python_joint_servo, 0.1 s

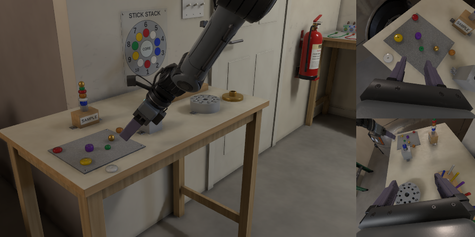R joints 48 47 -92 92 -16 12 -137, 442 -75 171, 17 81 -57, 98 -21 -1, 94. L joints -9 56 -45 97 17 -40 -107, 394 418 75, 62 22 -75, 35 -94 1, 47. Torso joints 671. Base. Camera -189 1100 469, 48 -79 -37, -85 -52 -1
right.servo_j([0.830, 0.823, -1.601, 1.611, -0.286, 0.210, -2.399])
right.gripper.move(0.094)
left.servo_j([-0.165, 0.980, -0.780, 1.699, 0.297, -0.696, -1.861])
left.gripper.move(0.047)
torso.move(0.671)
base.move(0.000, 0.000, 0.000)

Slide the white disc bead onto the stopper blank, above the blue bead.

left.servo_j([-0.180, 0.966, -0.732, 1.619, 0.279, -0.727, -1.753])
